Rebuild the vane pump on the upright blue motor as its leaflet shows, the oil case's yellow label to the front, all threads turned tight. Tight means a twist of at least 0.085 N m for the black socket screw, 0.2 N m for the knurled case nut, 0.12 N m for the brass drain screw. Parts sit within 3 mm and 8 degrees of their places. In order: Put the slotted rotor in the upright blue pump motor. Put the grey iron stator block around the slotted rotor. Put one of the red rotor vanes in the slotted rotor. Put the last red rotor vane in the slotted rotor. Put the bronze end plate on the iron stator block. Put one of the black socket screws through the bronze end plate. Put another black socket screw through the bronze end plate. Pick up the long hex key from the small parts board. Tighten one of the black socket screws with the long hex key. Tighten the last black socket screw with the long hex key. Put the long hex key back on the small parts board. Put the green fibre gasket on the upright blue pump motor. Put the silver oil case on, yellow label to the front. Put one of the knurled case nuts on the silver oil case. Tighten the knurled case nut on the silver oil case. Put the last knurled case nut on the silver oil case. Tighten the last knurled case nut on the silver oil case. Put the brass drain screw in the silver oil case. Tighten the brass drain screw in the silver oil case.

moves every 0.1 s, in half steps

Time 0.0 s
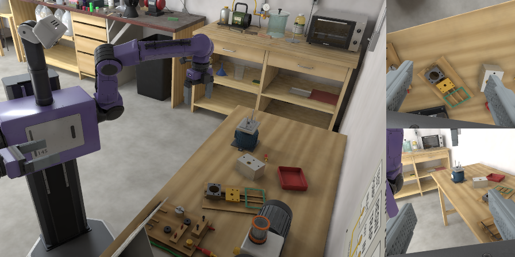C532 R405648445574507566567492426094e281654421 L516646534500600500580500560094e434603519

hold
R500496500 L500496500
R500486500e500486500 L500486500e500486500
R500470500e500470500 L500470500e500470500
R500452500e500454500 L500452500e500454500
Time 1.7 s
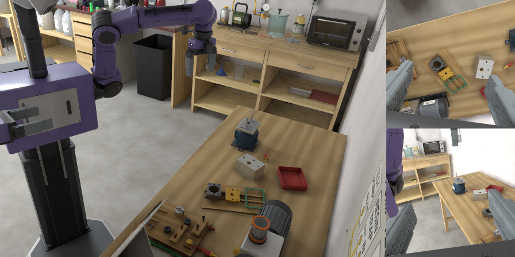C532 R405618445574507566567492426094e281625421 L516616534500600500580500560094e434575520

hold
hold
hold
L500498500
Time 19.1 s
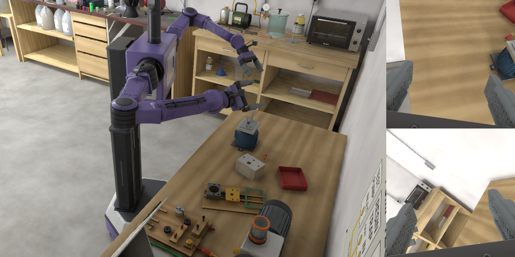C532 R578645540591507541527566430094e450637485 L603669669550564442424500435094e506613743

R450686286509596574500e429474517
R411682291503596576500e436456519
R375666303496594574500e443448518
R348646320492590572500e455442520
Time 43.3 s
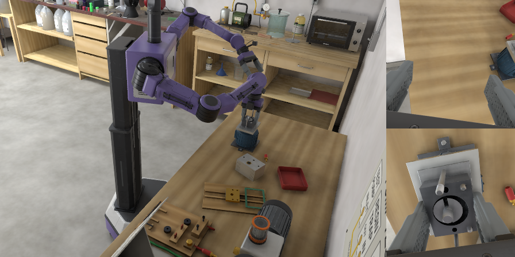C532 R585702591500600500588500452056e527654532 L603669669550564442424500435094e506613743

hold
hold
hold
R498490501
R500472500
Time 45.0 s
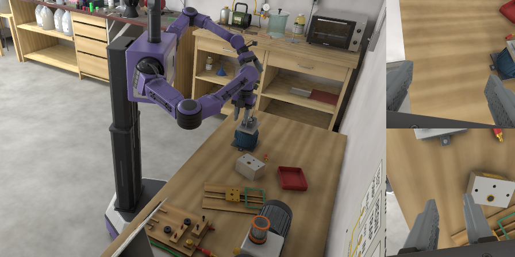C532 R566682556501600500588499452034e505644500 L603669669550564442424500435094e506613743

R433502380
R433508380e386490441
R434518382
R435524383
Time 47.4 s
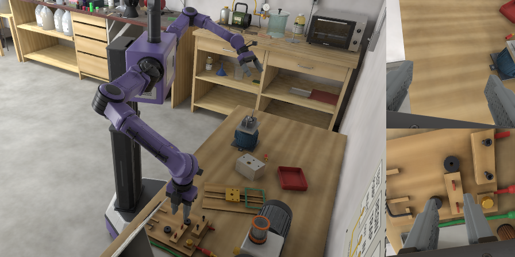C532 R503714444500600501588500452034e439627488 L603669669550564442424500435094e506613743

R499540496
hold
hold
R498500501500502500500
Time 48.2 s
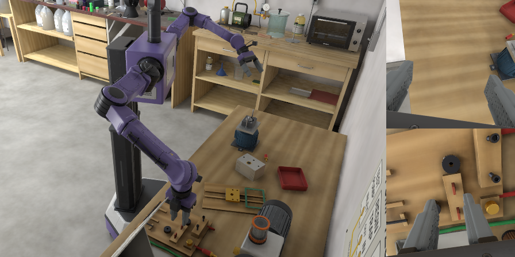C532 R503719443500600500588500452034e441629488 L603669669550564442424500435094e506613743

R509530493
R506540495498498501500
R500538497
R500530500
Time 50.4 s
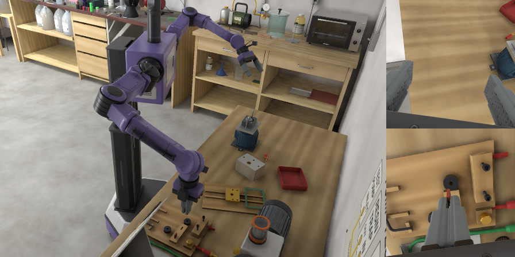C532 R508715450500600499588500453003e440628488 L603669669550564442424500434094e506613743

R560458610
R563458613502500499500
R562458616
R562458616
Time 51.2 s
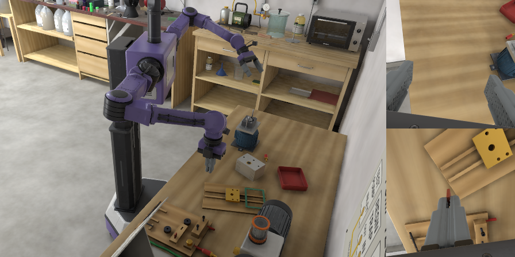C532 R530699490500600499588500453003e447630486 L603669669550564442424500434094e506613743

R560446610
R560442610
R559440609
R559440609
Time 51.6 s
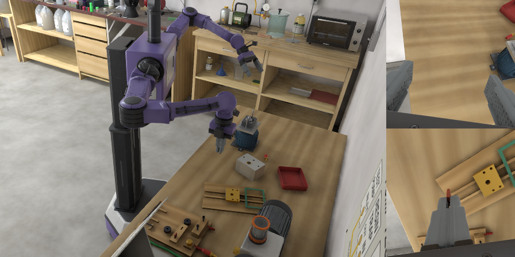C532 R542688511500600500588500453003e460635485 L603669669550564442424500434094e506613743

R559440609e607528511
R560444610
R560450613
R561460615
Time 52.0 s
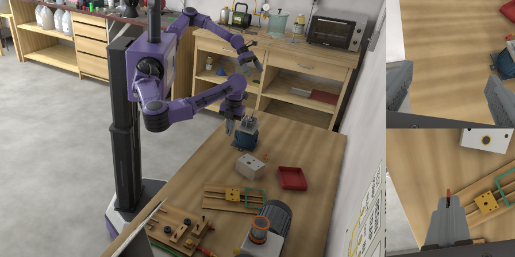C532 R551679528500600500588500453003e479639487 L603669669550564442424500434094e506613743

R562468616
R565480619e616512555
R565492619
R566504621
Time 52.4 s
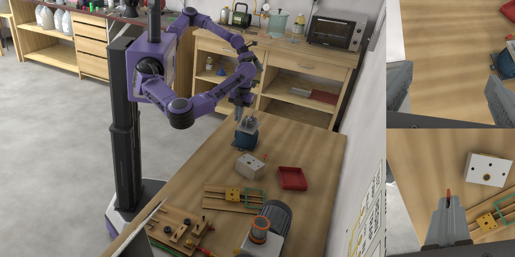C532 R562675548499600500588500453003e500641496 L603669669550564442424500434094e506613743

R565512619
R565516619
R566518618500502497500
R563518613e575512596
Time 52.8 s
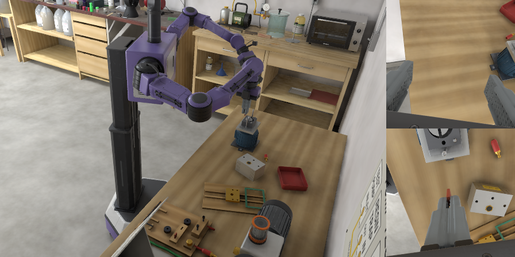C532 R575678572499600499588500452003e517641511 L603669669550564442424500434094e506613743

R558520604e561514592
R542532581e542522574
R530544555
R516550528
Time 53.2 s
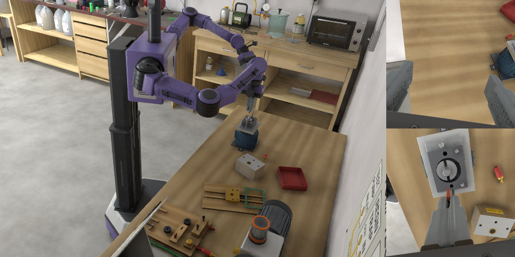C532 R582683586500600499588500452003e526644525 L603669669550564442424500434094e506613743

R509546508
R503530500
hold
R500504500
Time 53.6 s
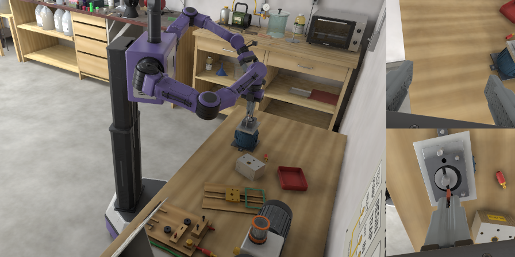C532 R583688586500600499588499452003e526647526 L603669669550564442424500435094e506613743

hold
hold
R497508500501500502500
R497516500
R497520500
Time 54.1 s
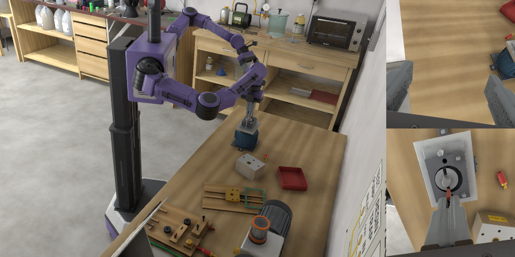C532 R582689586500600500588500452003e526648526 L603669669550564442424500435094e506613743

R497518500
R498512501
hold
R500502500
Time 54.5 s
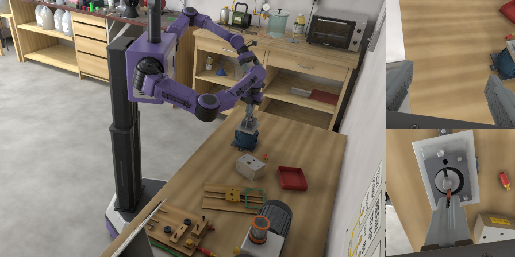C532 R582692586500600500588500452003e525650526 L603669669550564442424500435094e506613743

hold
hold
R500502500
R500506500498500501500
R500510500
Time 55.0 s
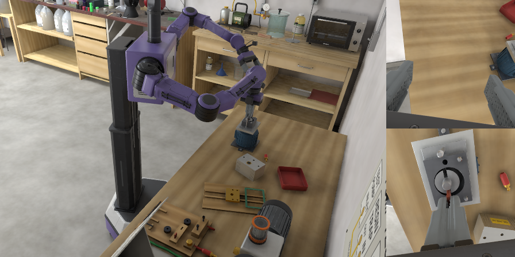C532 R582692586500600500588500452003e525650526 L603669669550564442424500435094e506613743

R500512500
R500512500
R500512500
R500512500
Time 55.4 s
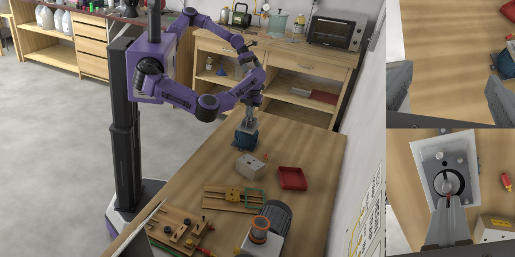C532 R582694586499600499588500452003e525651527 L603669669550564442424500435094e506613743

R500514500
R500518500
R502516499
R499514498
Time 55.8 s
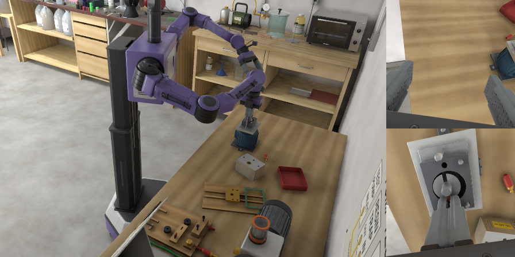C532 R582697586499600499588501452003e525652527 L603669669550564442424500435094e506613743

R499514498
R500510500
R500506500
hold
hold
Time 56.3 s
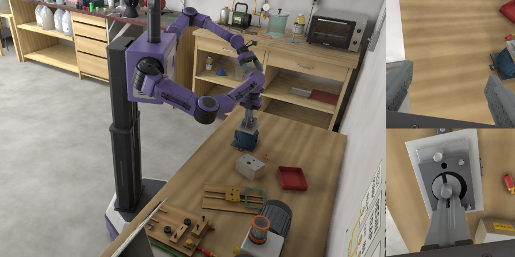C532 R582699586499600499588500452003e525653527 L603669669550564442424500435094e506613743

R500504500500500500513
hold
hold
hold
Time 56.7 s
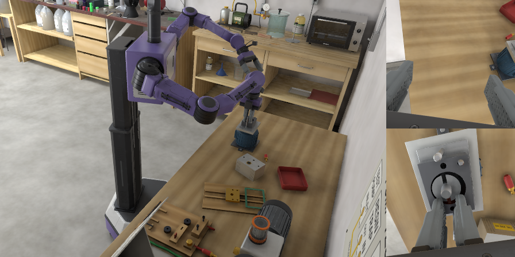C532 R582699586500600499588500452016e525653526 L603669669550564442424500435094e506613743

R500492500
R500474500
R499450498
R496430495
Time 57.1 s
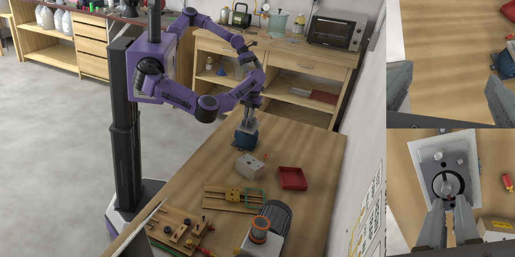C532 R582695586499600499588500452016e525651526 L603669669550564442424500435094e506613743

R488430481e498466481
R477444460e483480462
R463462430
R449476405
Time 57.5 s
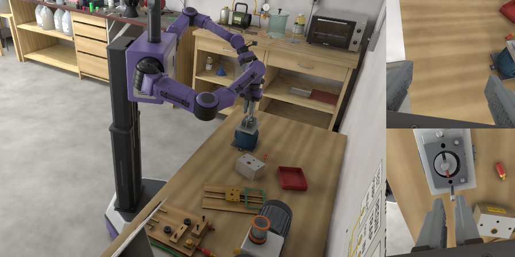C532 R579685581500600499588500452016e523646520 L603669669550564442424500435094e506613743

R439482388500500500518
R434484382
R433484380
R434486382
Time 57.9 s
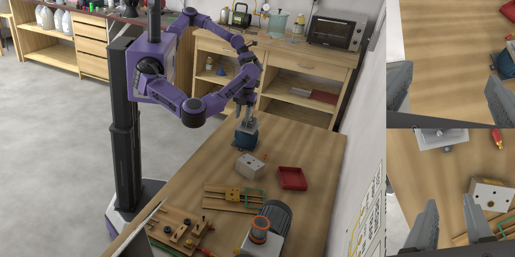C532 R568681561501600500588499452034e509644504 L603669669550564442424500435094e506613743

R434490382e400490426
R433496380
R433504380
R434510379
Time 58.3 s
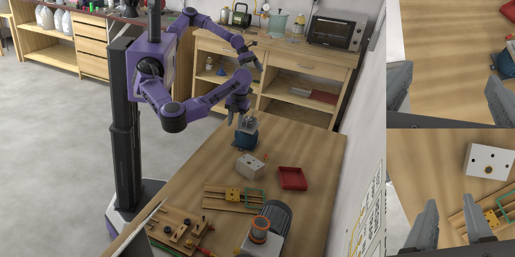C532 R558680543501600500588499452034e491642491 L603669669550564442424500435094e506613743

R434520382
R434526382
R435532383
R436536385
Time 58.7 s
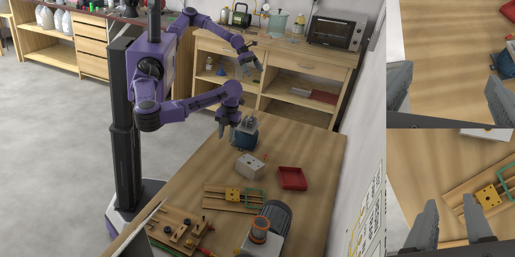C532 R546684520500600500588500452034e470638485 L603669669550564442424500435094e506613743

R437538387
R437540387
R437538387
R436538385e424464513
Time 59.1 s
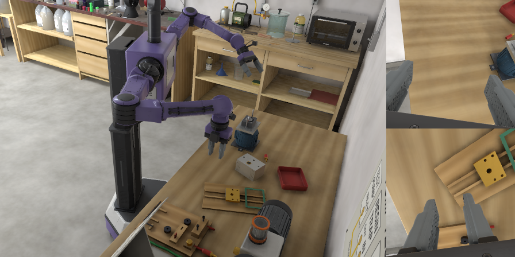C532 R535691500500600500588500452034e452632485 L603669669550564442424500435094e506613743

R436538385e435464515
R436536385
R439532385
R436532385
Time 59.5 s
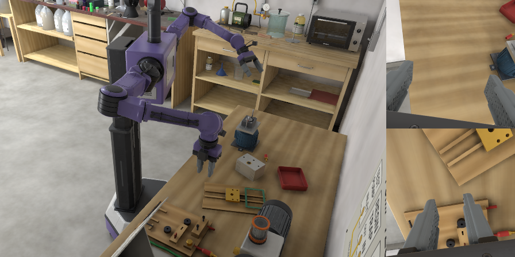C532 R524698480500600500588500452034e442626488 L603669669550564442424500435094e506613743

R436530385
R435530383
R438530384
R438530384e498496501
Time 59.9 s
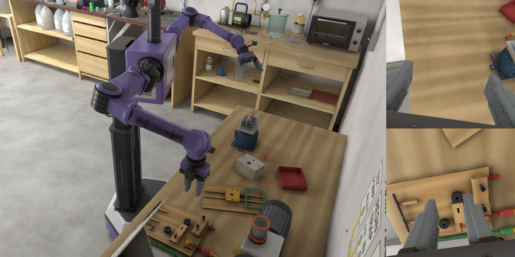C532 R512703460500600500588500452034e437625489 L603669669550564442424500435094e506613743

R439530388
R442530396
R452536416
R468550442
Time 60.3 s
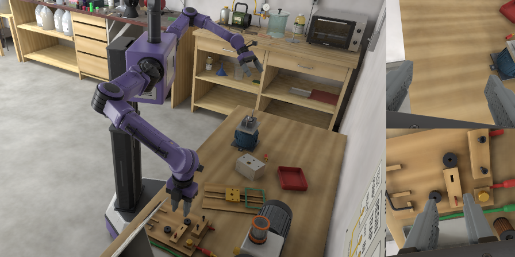C532 R503708444500600500588500452034e438626489 L603669669550564442424500435094e506613743

R481558466
R495556486
R499540496
hold
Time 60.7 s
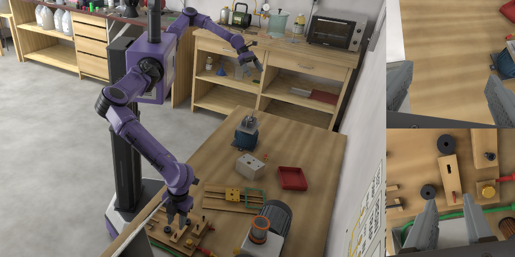C532 R500717437500600500588500452034e442629488 L603669669550564442424500435094e506613743

hold
hold
R497498515 L486490495
R491494535 L473480491
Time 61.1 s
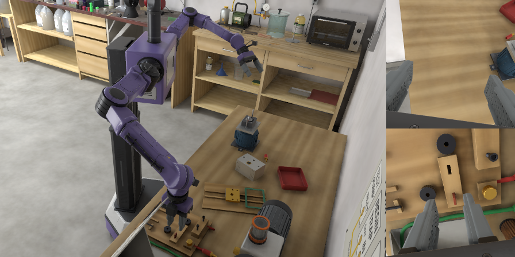C532 R500719438500600499588500452034e441629488 L602669669550564442424500434094e505613743

R483490563 L462470487
R476484584e449464522 L456468486e469502512
R475484592e448462525 L459470486e473514514
R479484587 L467474487e479550522
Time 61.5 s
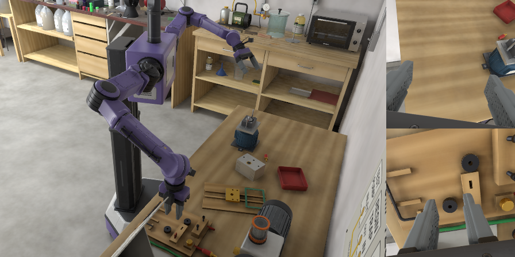C532 R497717450500600499588499452034e433624491 L595663666550564442425500434094e500613745

R484486573 L481484492e489556519
R485490562 Le494540512
R483488569
R478486583
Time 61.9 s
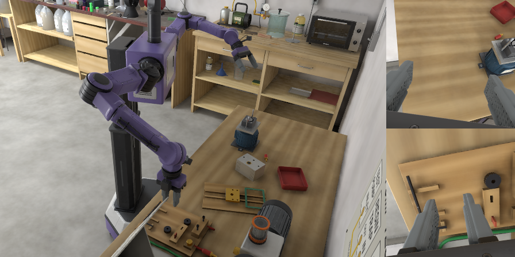C532 R494714462500600499588499452034e427620495 L593661666550564442424500434094e499620748

R477484591
R478484586 L498500501
R484488568e473480524
R488492547e487484515
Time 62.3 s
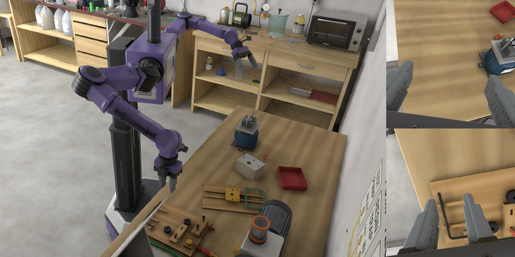C532 R490712477500600499588499452034e420616500 L593661666550564442424500435094e499620748

R494496525
R497500510503500500500
R500500503
hold
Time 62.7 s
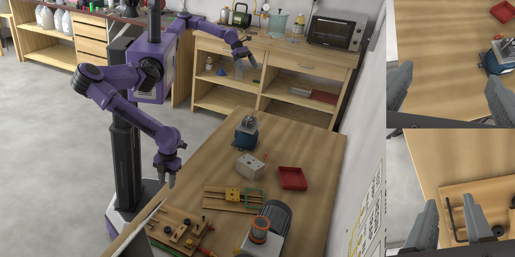C532 R489711480500600500588500452034e419615501 L593661665550564442424500435094e498620748

hold
B500500498
B500500493
B500500485
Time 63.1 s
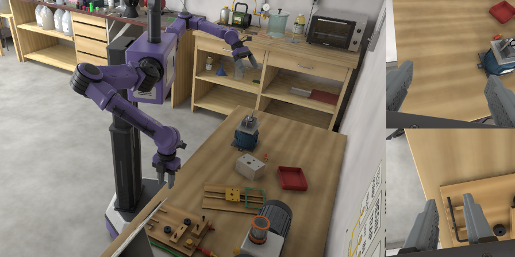C532 R488711480500600500587500451034e419615501 L593661664549564441424500435094e499620747

B500500477
R497500500 B500500469
L500500497 B500500461
R497500500 B500500454
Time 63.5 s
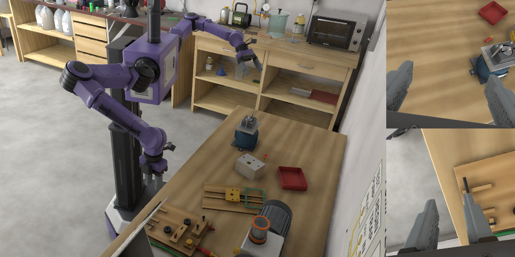C532 R474711478500600500582500443034e409615505 L597661651544564437418500443094e509620743

B500500447
B500500441
R499500499 B500500435
R498500499500502500500 B500500429
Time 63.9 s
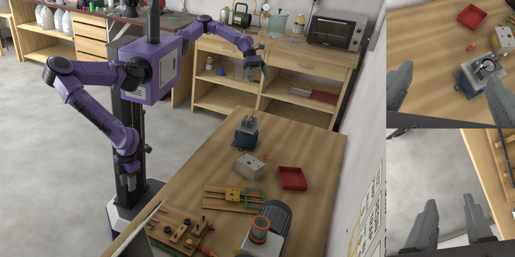C532 R450711476500600500571500430034e391615513 L600661626532564431410500457094e529620732

R497500500 L498500499 B500500424
B500500420
L499500497 B500500417
B500500414
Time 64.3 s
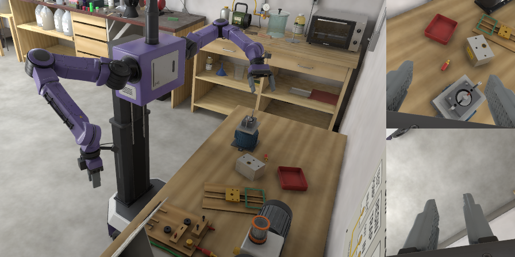C532 R417711480500600500553500415034e369615530 L597661592516564425402500479094e551619713

B500500412
L500498500 B500500411
B500500410
B500500409
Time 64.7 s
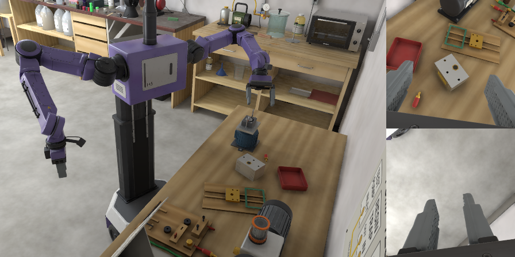C532 R387711491500600500533500406034e349615553 L587661561499564423400500501094e571619685

B500500410
B500500412
B500500415
B500500418
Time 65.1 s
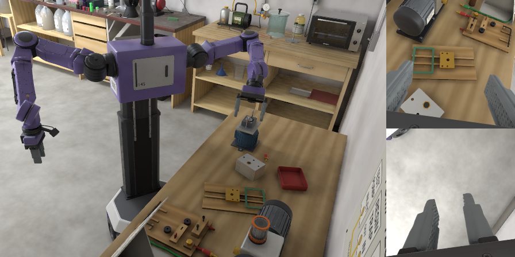C532 R354711514500600500506500400034e335615581 L566661526478564427404500528094e583619654

B500500421
B500500426
R500500500 B500500431
B500500437
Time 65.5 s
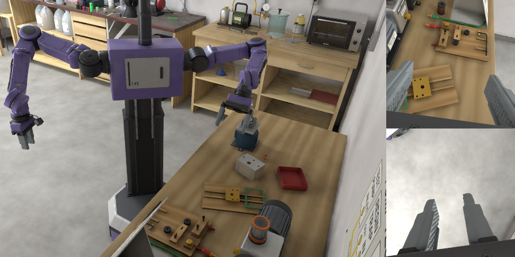C532 R334711537500600500486500401034e330615607 L544661505464564433412500547094e587619625

L502500501 B500500443
B500500450
R502500499 B500500457
B500500464
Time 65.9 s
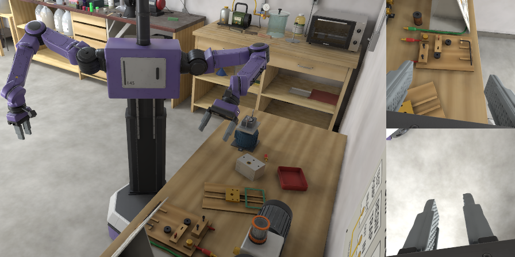C532 R324711554500600500472500404034e329615625 L527661494455564438419500559094e587619606

L501500502 B500500471
B500500479
R501498497 L503500501 B500500488
R501498497500498500500 L503500501 B501500496
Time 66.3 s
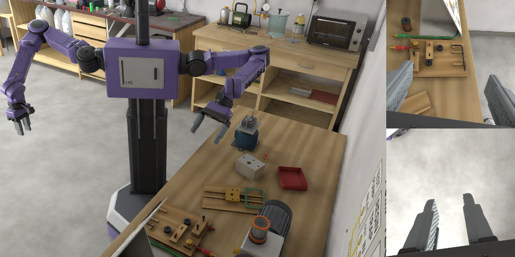C532 R321711560500600500467500406034e329615633 L521661490452564441422500563094e586620597

B508500500
B521500500
B536500500
B548500501
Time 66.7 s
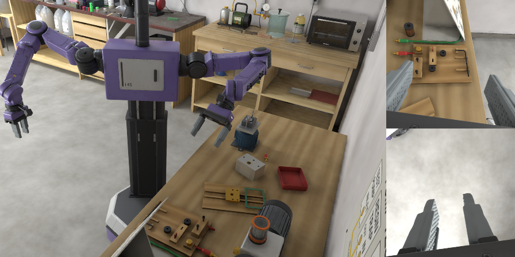C532 R321711554500600499468499405034e330615626 L521660484451564440423500563094e586620590

B557500501
B563500501
B567500501
B567500501
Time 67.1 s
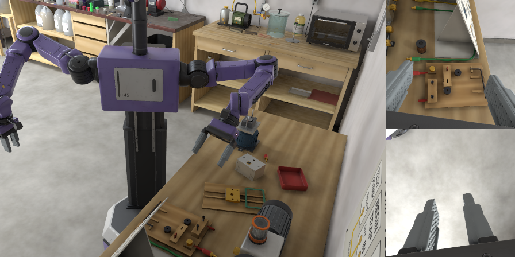C532 R322711525500600500468500405034e330615601 L522661455451564441422500563094e587620565

B563500500
B557500500
B548500500
B536500500
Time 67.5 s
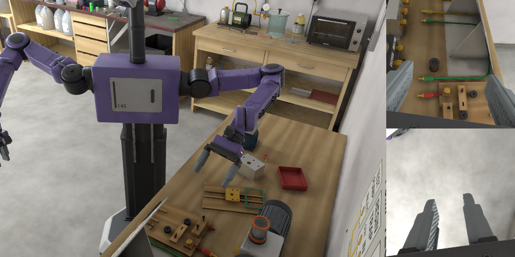C532 R323711502500600501468500405034e331615577 L523662432451564441422499563094e588620542

B522500500
B509500502
B501500510
B499500525
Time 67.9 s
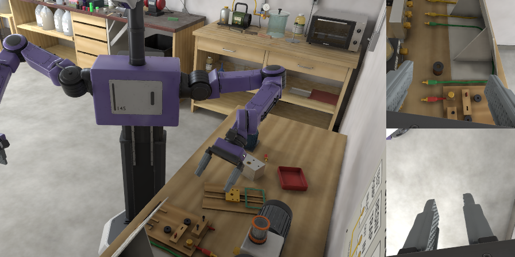C532 R324711497500600500470500405034e331615570 L525661430453564440421500562094e588620537

R503500501 L502498504 B499500542
R504500494 L505502497 B500500556
L505504498 B500500566
B500500573
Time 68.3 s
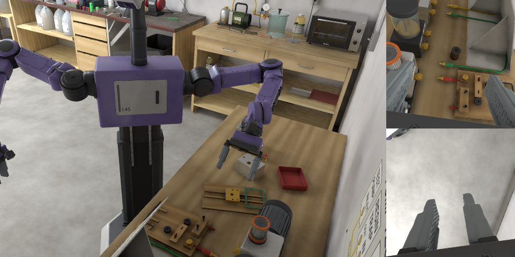C532 R336711476500600500485500401034e331615552 L546662443463564433412499548094e590621557

L501498504 B500500577
R501500502 B500500576
B500500572
B500500564
